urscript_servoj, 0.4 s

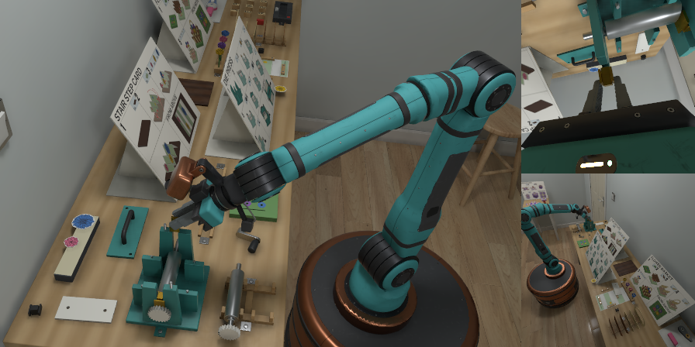R joints -9 -11 117 -40 37 55, 681 7 974, 69 -29 -67, 38 92 -1, 22. Camera 801 752 1783, -28 -69 -66, -95 30 9
servoj([-0.1500, -0.1930, 2.0420, -0.6903, 0.6503, 0.9597])
rq_move(204)

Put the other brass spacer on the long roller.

servoj([-0.1503, -0.1832, 2.0823, -0.7346, 0.6126, 1.0158])
rq_move(254)
